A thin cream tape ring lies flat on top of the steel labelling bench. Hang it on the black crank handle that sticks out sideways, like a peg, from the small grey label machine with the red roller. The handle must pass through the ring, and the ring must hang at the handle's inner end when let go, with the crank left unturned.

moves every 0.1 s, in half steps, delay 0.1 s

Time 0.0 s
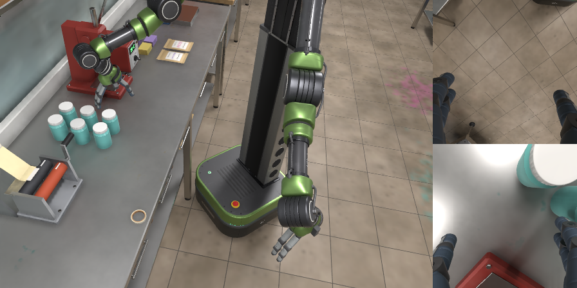C547 R407728523500600500416500445126t500425646i512574647m488574647e461641558 L569728365500600500584500555126t500575645i512426647m488426647e567640435

R503498504 L500496504
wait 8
L498498504t500499500i500501500m500501500
R504506505498500504500 L481498501496492503500t500491500i500509500m500509500
R507512508494500508500 L460498499493484505500t500488500i500512500m500512500
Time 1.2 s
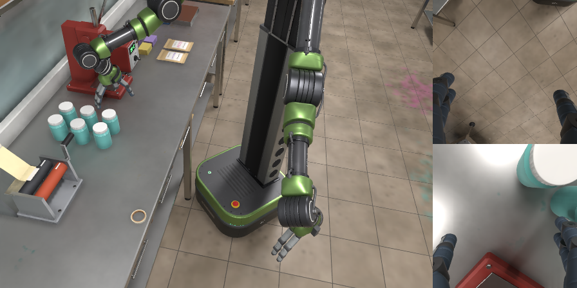C547 R407728523500600500416500445126t500425646i512574647m488574647e461641558 L569728365500600500584500555126t500575645i512426647m488426647e567640435

R512520511490500515500 L429496497487474507500t500489500i500511500m500511500
R516520513487500520500 L406494498485464508500t500489500i500511500m500511500
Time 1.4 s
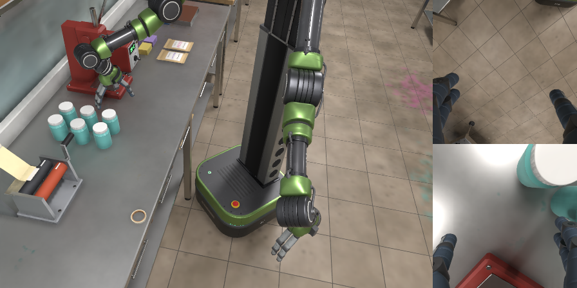C547 R408728523499600499416499445126t500425646i512574647m488574647e462643559 L567729365499600499582501557116t500568646i512434647m488434647e566640435

R516510513484500526500 L383490500484454510500t500489500i500511500m500511500
R512494511482500526500 L369486504484448510500t500489500i500511500m500511500
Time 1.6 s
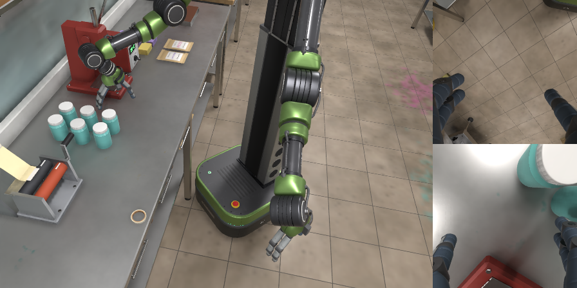C547 R408730524494600496416493446126t500425646i512574647m488574647e467648563 L560729364497600495577505564104t500561646i512440647m488440647e564640435

R510472507480500530500 L363482507485444510500t500489500i500511500m500511500
R506452505479500532500 L360480513486442509500t500489497i500511496m500511496
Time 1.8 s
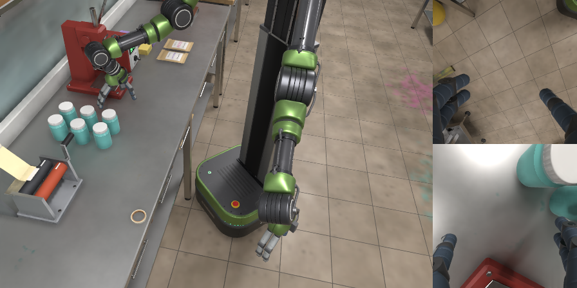C547 R409731525486599492417484446126t500425646i512574647m488574647e473654567 L550728364496599490567510574090t500554646i512447647m488447647e560639435

R504430505478500534500 L362476518487442507500t500489493i500511492m500511492
R504416500477500535500 L361470524488440505500t500488487i500512487m500512487
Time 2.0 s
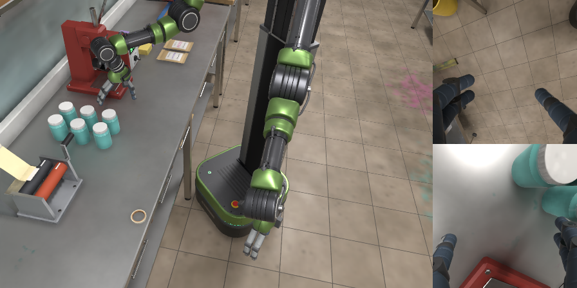C547 R410728525478597486419474447126t500425646i512574647m488574647e480658571 L539726364496599485554515583077t500548645i512454646m488454646e556638435

R522418480469498538500 L364464528491440504500t500492499i500506499m500506499
R546428459461498540500 L365458533492438503500t500499498i500502497m500502497
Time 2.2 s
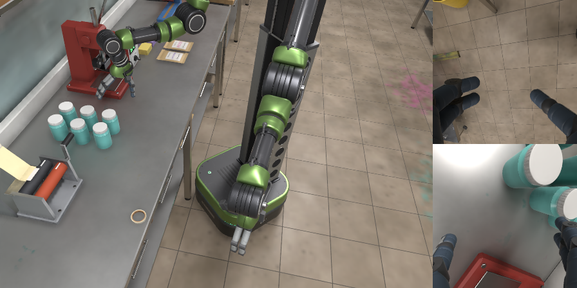C547 R410721525469593480422463449126t500425646i512574647m488574647e486661575 L527725365498598481540519590061t500540639i512462639m488462639e551637436

R585450441452496540500 L370454538494438503500t500497499i500502499m500502499
R618466433446496535500 L371450543494436503500t500487493i500510495m500510495
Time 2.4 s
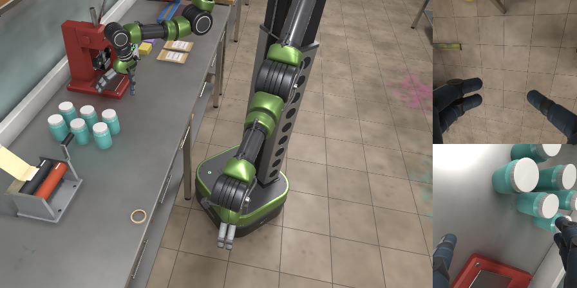C547 R413714520457584468429447454126t500425646i512574647m488574647e498666581 L513721368501597478519522596056t500537639i512464638m488464638e545636438

R643474442443494527500 L377446546495436504500t500498496i500500499m500500499
R656472457442494517500 L379442550497436505500t500493497i500505498m500505498
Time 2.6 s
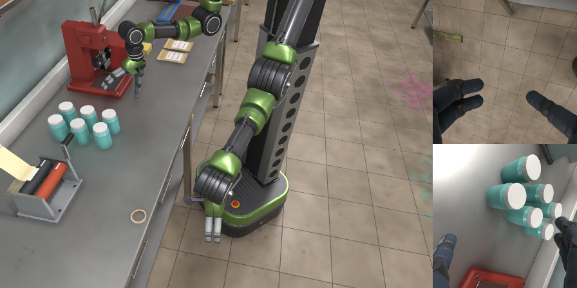C547 R423711514449574456435434462126t500425646i512574647m488574647e509668589 L503717371505597476502523597044t500530635i512469636m488469636e541636440

R659462477443492509500 L383436552499438506500t500506498i500496498m500496498
R658452495445492501500 L384432554502438505500t500498499i500501499m500501499
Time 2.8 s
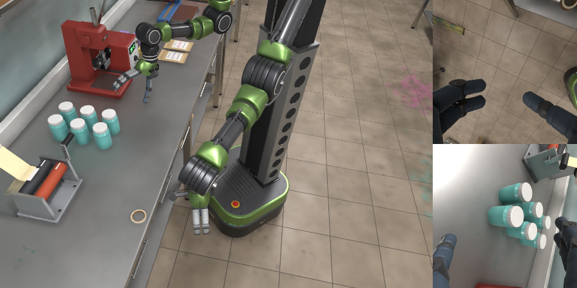C547 R432710511447567447438427470126t500425646i512574647m488574647e515669593 L496714373507597476489524596045t500531634i512469636m488469636e539636441

R654442515450488492500 L386426553503436508500t500506500i500496500m500496500
R650436529456484486500 L390422555504436509500t500503499i500498499m500498499
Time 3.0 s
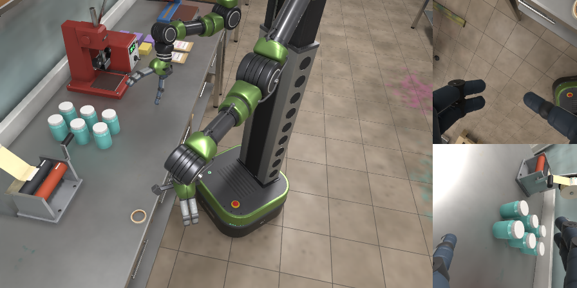C547 R445706510448557437440423480126t500425646i512574647m488574647e524668603 L487709377510597478472524593046t500532633i512468634m488468634e535636443

R646430540466472478500 L393418553505436512500
R643426546476462472500 L398414553509438514500
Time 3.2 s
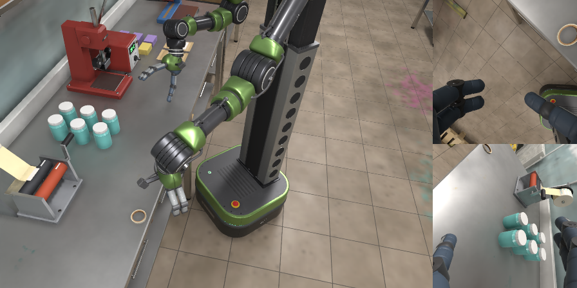C547 R460700512453549426437423489126t500425646i512574647m488574647e536664615 L475701382512598481452522585050t500534632i512467634m488467634e531635446

R640424548485450468500 L401412552512440515500t500501500
R639424545492444464500 L406410550513442518500
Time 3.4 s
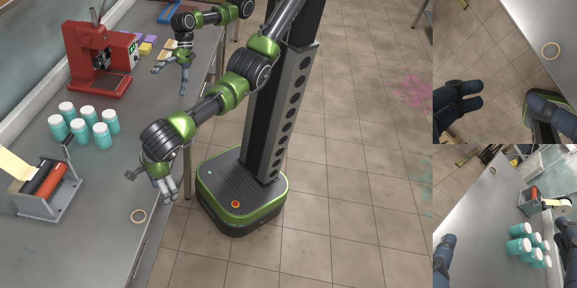C547 R468695515462548421434426488126t500425646i512574647m488574647e539663618 L469696385511598484440520578051t500535632i512467633m488467633e529634446

R633430540496448464500 L414412548516446517500
R624438535500458466500 L423416543516452517500
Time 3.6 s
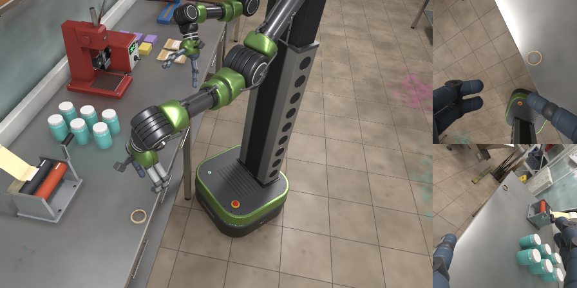C547 R483687519482548414429434477126t500425646i512574647m488574647e545660620 L459687390508599490425513565052t500535632i512466633m488466633e526633448

R605450528501472471500 L439428534514460516500
R582464520502484479500 L455442526511470513500
